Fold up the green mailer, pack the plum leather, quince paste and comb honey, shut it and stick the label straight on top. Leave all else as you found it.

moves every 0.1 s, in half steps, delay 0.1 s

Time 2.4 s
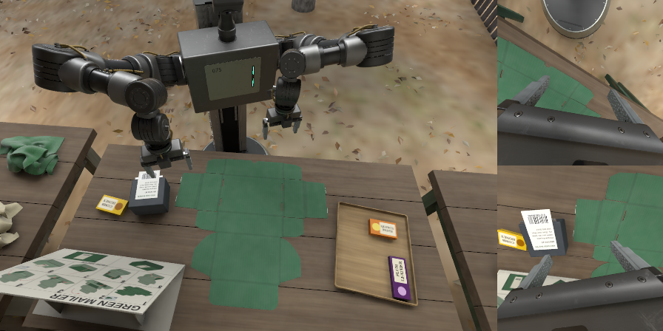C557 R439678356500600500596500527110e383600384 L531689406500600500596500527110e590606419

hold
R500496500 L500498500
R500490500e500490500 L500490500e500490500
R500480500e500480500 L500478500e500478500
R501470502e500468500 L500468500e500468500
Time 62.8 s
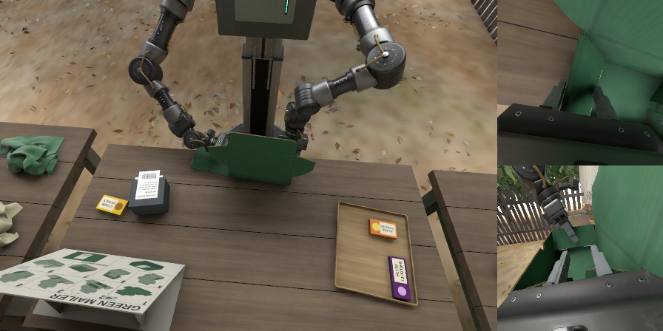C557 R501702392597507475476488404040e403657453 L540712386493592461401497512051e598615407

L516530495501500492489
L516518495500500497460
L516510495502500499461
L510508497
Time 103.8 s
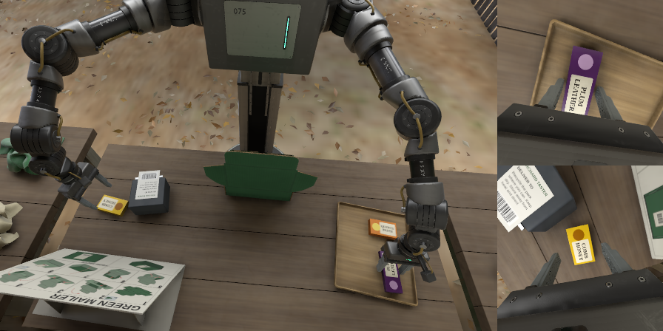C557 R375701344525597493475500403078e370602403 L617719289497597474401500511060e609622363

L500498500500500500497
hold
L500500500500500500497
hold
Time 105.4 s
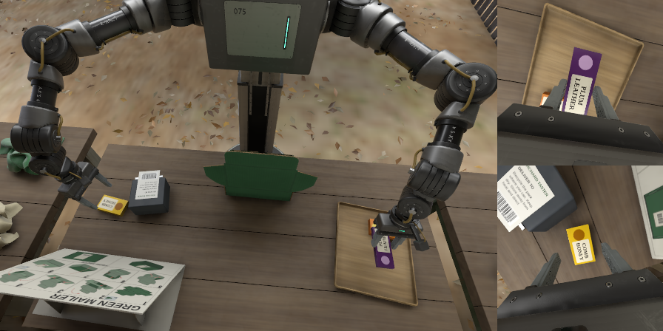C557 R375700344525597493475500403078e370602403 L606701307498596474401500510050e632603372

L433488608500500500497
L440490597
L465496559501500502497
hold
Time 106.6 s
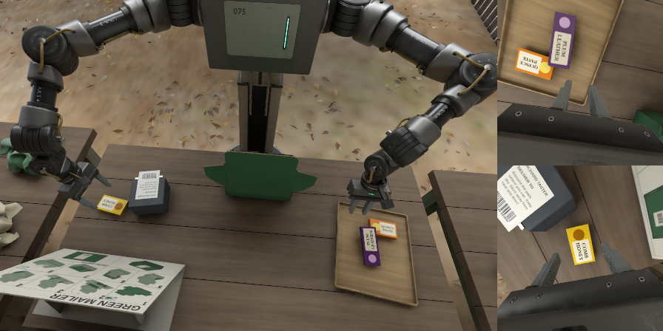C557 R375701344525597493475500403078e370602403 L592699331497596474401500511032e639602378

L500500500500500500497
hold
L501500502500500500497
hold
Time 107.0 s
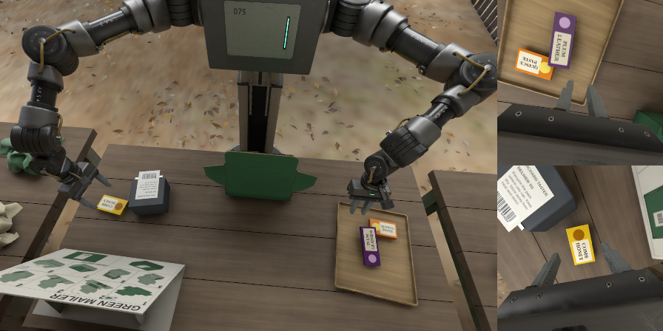C557 R375701344525597493475500403078e370602403 L592699331497596474401500511026e639602378

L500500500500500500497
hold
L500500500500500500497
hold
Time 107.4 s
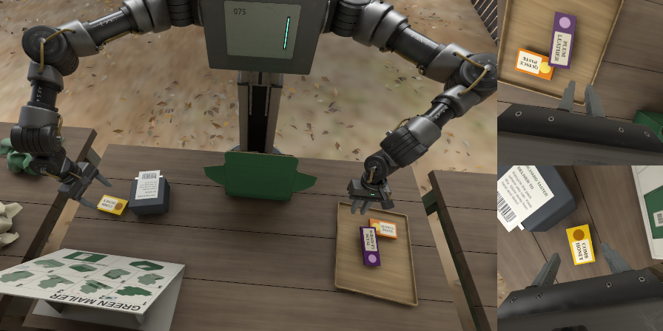C557 R375701344525597493475500403078e370602403 L592699331497596474401500511020e639602378

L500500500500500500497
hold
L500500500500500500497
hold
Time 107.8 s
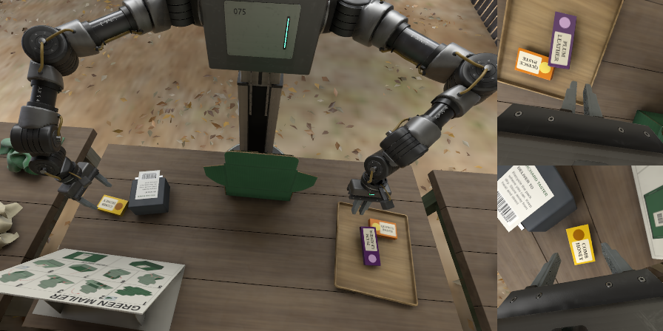C557 R375701344525597493475500403078e370602403 L592699331497596474401500511014e639602378

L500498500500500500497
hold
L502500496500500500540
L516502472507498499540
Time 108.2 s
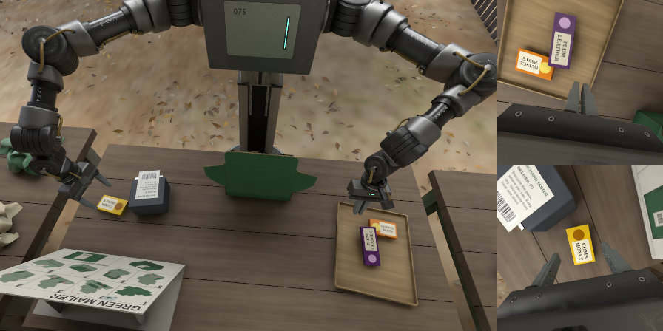C557 R375701344525597493475500403078e370602403 L592699331497596474401500511006e639602378

L530502445513498500540
L539502427517498499540
L541502426516498497531
L539502427516496497500
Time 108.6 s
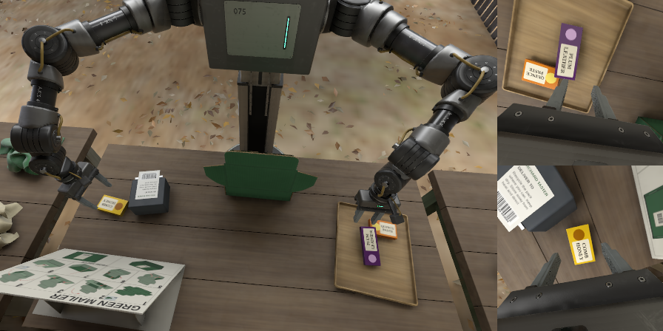C557 R375701344525597493475500403078e370602403 L597699321498598481400500509051e635602374

L538502433516496497500
L523500456
hold
hold
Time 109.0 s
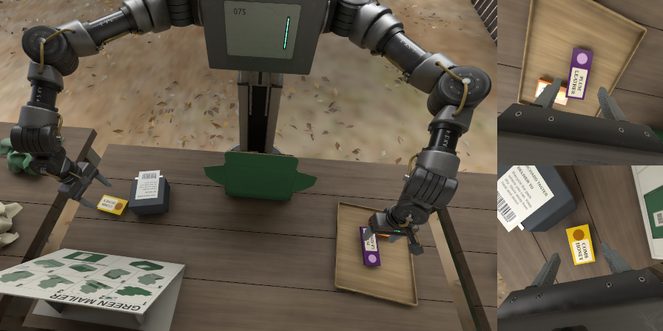C557 R375701344525597493475500403078e370602403 L604699308499600491400500507070e623603366

hold
hold
L502500499
L502500499
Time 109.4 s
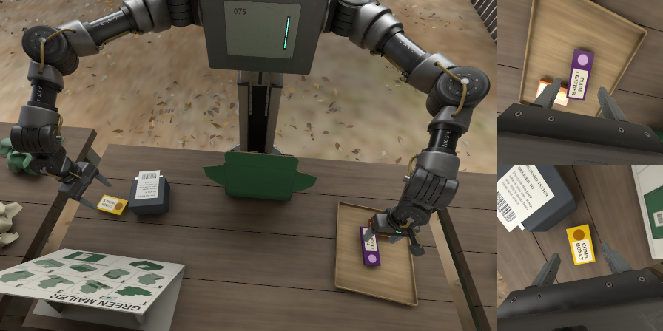C557 R375700344525597493475500403078e370602403 L604699308499600491400500507070e623603366

hold
L501498502
hold
hold
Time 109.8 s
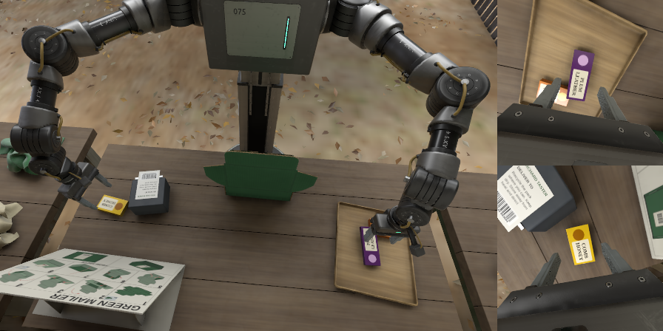C557 R375701344525597493475500403078e370602403 L604699308500600491400500507070e623603366

hold
L500532503501498502497
L499564506501496502500
L501586507503496500500
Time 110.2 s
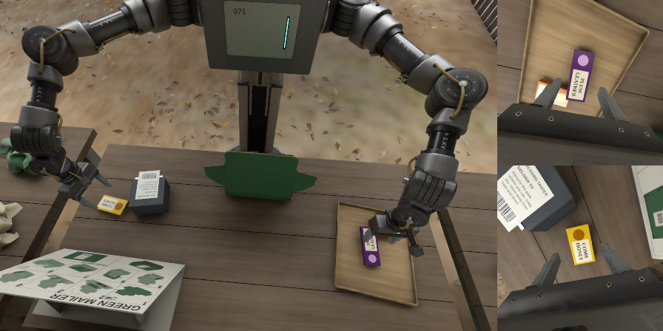C557 R375701344525597493475500403078e370602403 L604703308499600492400500506070e622604366

L500578503
L498556501
L498528501500500500496
L500510500
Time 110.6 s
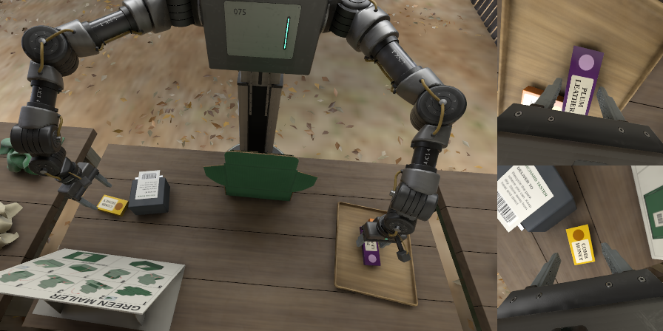C557 R375701344525597493475500403078e370602403 L604717309499600493400500505063e618614365

L501504502497500500496
hold
L500502500500500500496
hold
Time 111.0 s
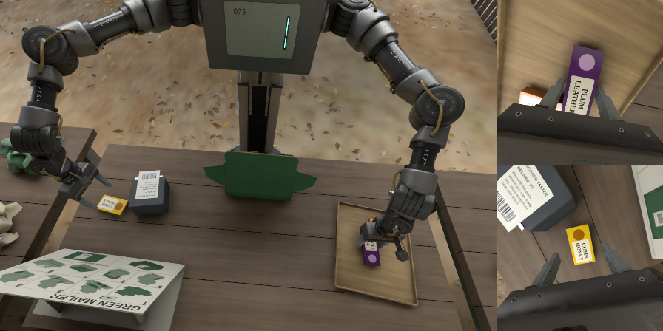C557 R375701344525597493475500403078e370602403 L604718309499600492400500505055e618615365

L500500500500500500496
hold
L500498500500500500496
hold
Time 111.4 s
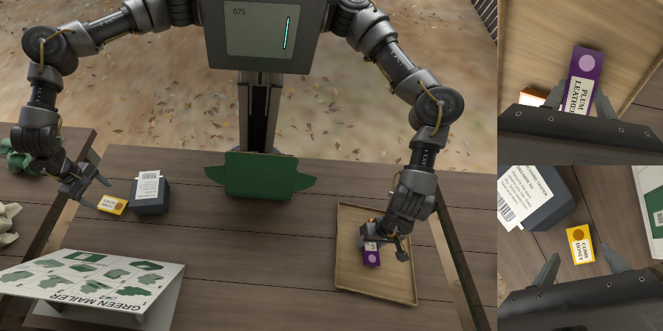C557 R375701344525597493475500403078e370602403 L604718309499600492400500505050e618615365

hold
hold
L495452509500500500496
L488408523e545430515
L469406554496500501500e565426530
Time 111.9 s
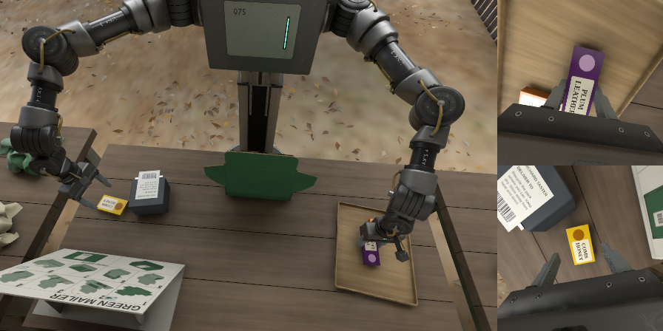C557 R375701344525597493475500403078e370602403 L604716309499600492400500505049e619613365

L450438587496500501506
L438462604496502501500
L436476606496502501500
L436484608496502501500
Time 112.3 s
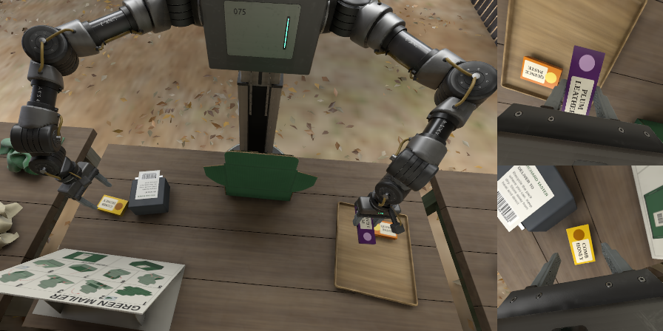C557 R375700344525597493475500403078e370602403 L595701325499599489400500506049e631602372

L434484610496502501500
L433484611496502501500
L430484611496502501500e479500484
L424486603496502501500e455498464
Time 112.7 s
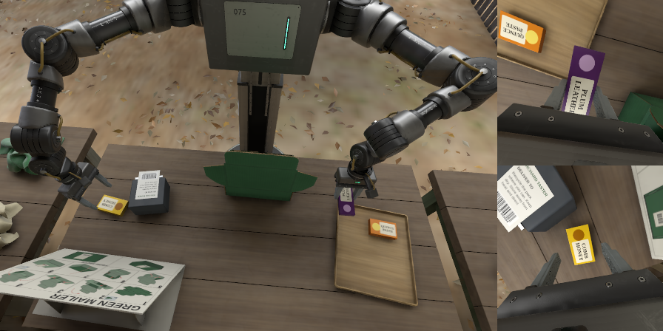C557 R375701344525597493475500403078e370602403 L582697347499599485400500507049e635602374

L413486593493502501500e418498443
L399490576494502499500e370488422
L388492562496502501500e334476418
L380494546496502501500e306464428
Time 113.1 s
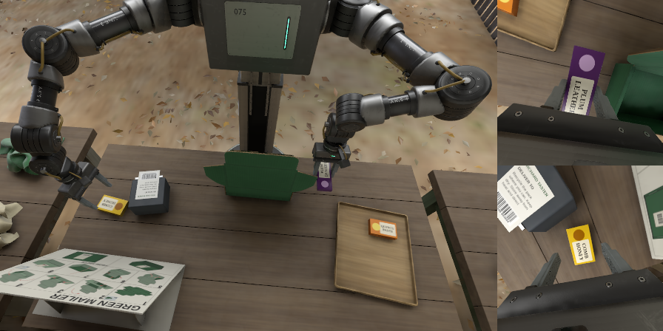C557 R375700344525597493475500403078e370602403 L565695366498598480400500508049e619601363

L377496535494502499500e293470451
L375496527494502499500e301478473
L384498525496500501500e317472496
L423498519497500503500e379474506
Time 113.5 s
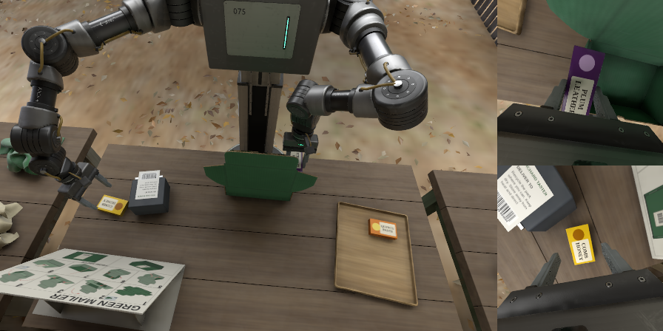C557 R375701344525597493475500403078e370602403 L540694374498597476400500510049e578596353

L471498508
L498500501
hold
hold
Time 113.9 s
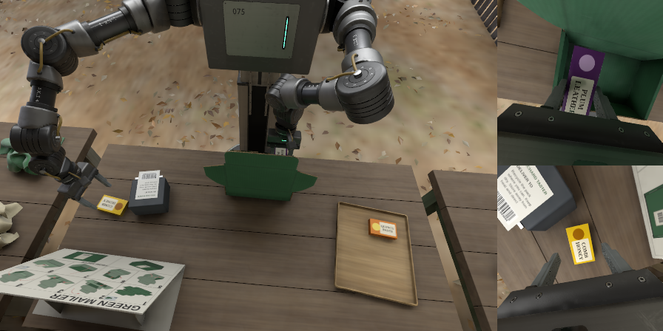C557 R375701344525597493475500403078e370602403 L530694376497597475400500510049e563592354

hold
hold
L496498501
hold
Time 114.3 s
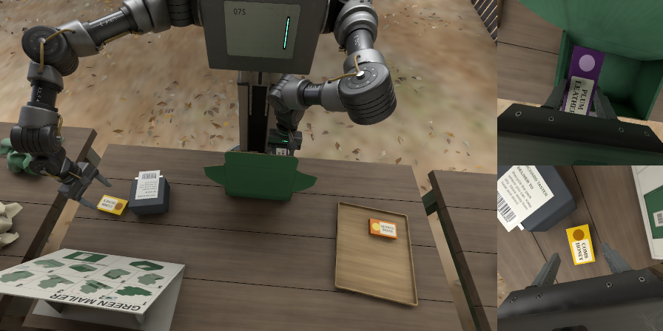C557 R375701344525597493475500403078e370602403 L530694376497597475400499510049e563592354

hold
hold
hold
L496526480
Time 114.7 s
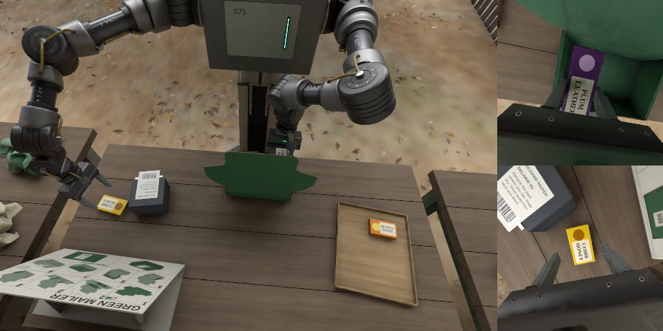C557 R375701344525597493475500403078e370602403 L530694376497597475400499510049e563592354

L495554463
L499576467
L501582486
L500586497
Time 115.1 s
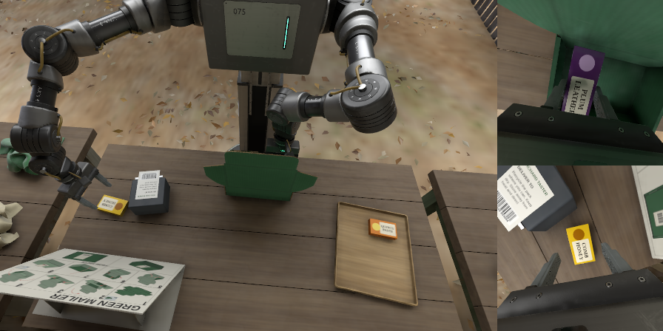C557 R375701344525597493475500403078e370602403 L529703371497597475400500510049e568601354

L498580501
L498558501e514564511
L501536502498500501510e516548510
L500514500498500501508e509524505
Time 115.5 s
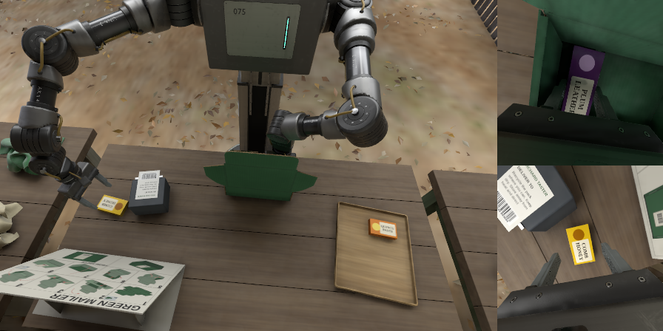C557 R375701344525597493475500403078e370602403 L529719371497597475400500510049e570617355

Le504508502
hold
hold
hold
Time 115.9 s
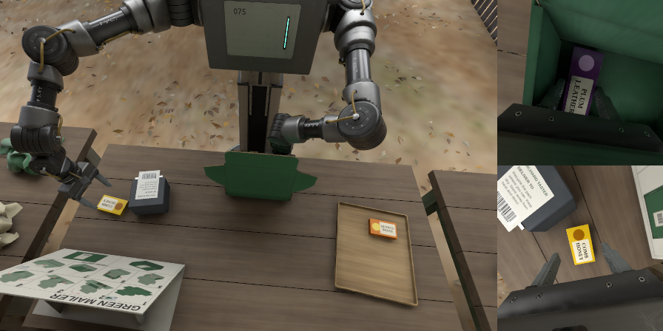C557 R375701344525597493475500403078e370602403 L529721371497597474400499510057e572620356

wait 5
L503502500
hold
hold
L503450500
L504398502
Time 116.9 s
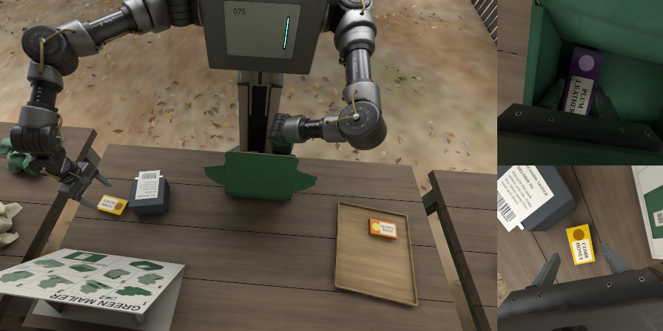C557 R375701344525597493475500403078e370602403 L529720371497597475400499510057e572620356

L502370509e479384486
L511380517502496499500e470370491
L547420501500476497500e499392498
L587466481500456497500e554444500
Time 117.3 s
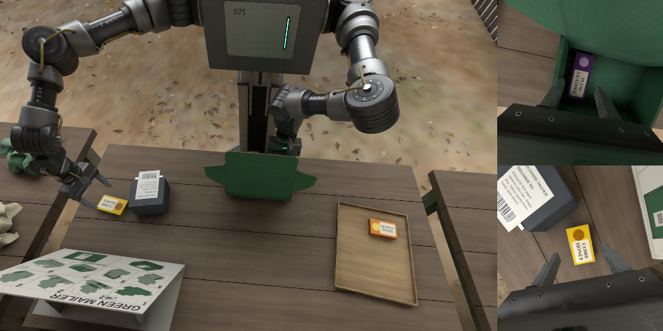C557 R375701344525597493475500403078e370602403 L531696373497597474400499507057e569599353

L618498471500448500500e599480502
L631512474501450502519e624506508
L633512470500446500500e642514519
L628512464500444500500e643510531
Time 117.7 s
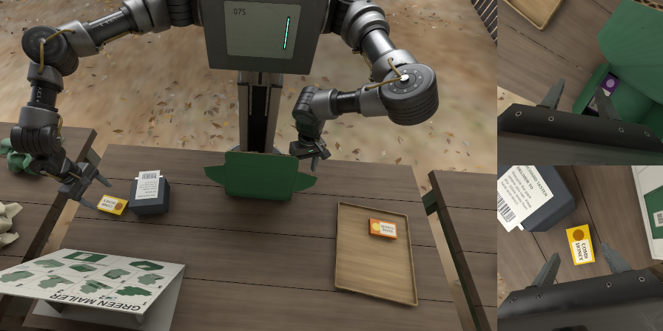C557 R375701344525597493475500403078e370602403 L555696367506597475404499472057e585592354

L619510447500444500500e628498538
L611508434500446500500
L602506423500448500500
L601506418500448500500e581518540
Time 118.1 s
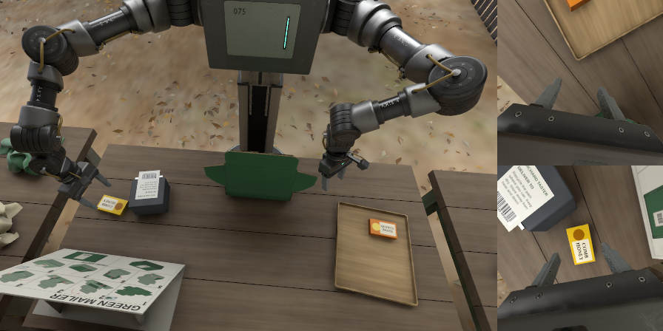C557 R375701344525597493475500403078e370602403 L579698355515597480423499437075e613593361

L600506417499450498500
L600506420499452498500
L600506420499454498500
L598506421500454500500
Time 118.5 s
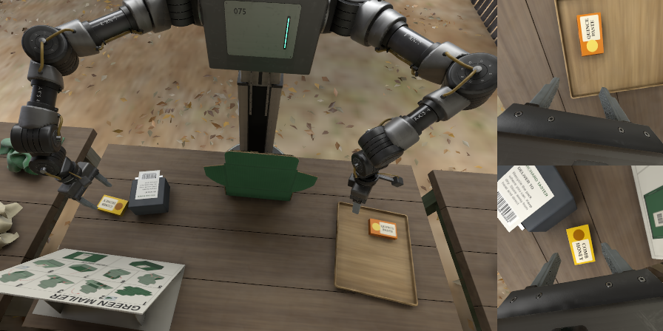C557 R375700344525597493475500403078e370602403 L599699338522597487450500414076e627596368

L599506425500448500500
L591506437500448500500
L559504462499466498500
L520500486499488498500
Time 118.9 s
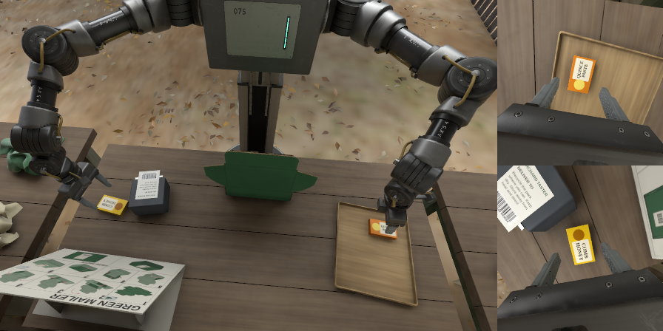C557 R375701344525597493475500403078e370602403 L619700324525597496483500402076e628599369

L500500500499498498500
hold
hold
R501536502500500500497 L502534499500506500497
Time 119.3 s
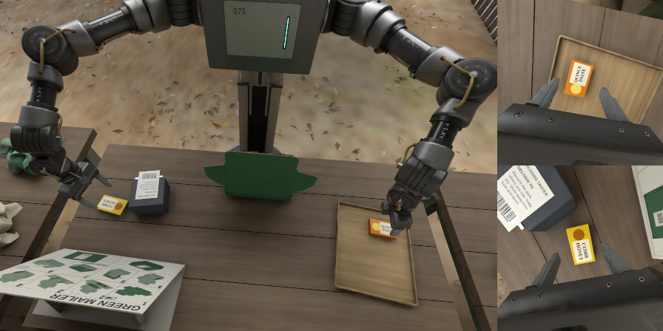C557 R375701344525597493475500403078e370602403 L619700323525597496485500401076e628599369

R503572503 L503570500500510500500
R503594503 L503590500500508500500
R500586500498502501500 L500582497
R500562500 L500558500498502501500
